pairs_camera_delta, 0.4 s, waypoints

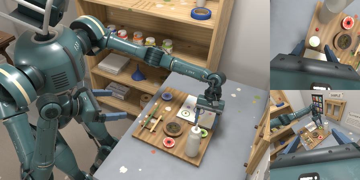R -65 45 781, 85 -1 53, 44 57 -70, 110. L 309 148 1051, -12 92 38, -92 -25 31, 67. Base. Camera 1726, -3 -74 -67

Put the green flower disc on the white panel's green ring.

R: position x=+0 y=+0 z=+0 | L: position x=-2 y=+40 z=+26 | base forward=+0 left=+0 turn_left=+0.0
